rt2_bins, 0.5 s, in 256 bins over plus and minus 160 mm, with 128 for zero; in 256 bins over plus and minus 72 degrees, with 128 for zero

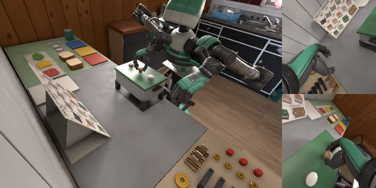R 459 73 197, 1 -1 -100, 36 -93 1, 27, tips 13 25 124, 24 67 126, 5 67 125, -10 42 56, -22 42 51. L 485 405 231, 0 0 -100, -97 26 0, 45, tips 15 -17 124, 24 -77 125, 6 -76 126, -10 -40 66, -21 -39 60. Base. Camera 904 668 638, -47 -60 -65, -82 57 7

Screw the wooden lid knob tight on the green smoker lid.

0 128 128 129 128 128 137 222 125 114 133 129 136 130 128 133 130 128 129 128 128 128 128 128 128 128 128 128 128 137 128 128 128 128 128 128 128 128 128 128 128 128 128 128 128 128 128 128
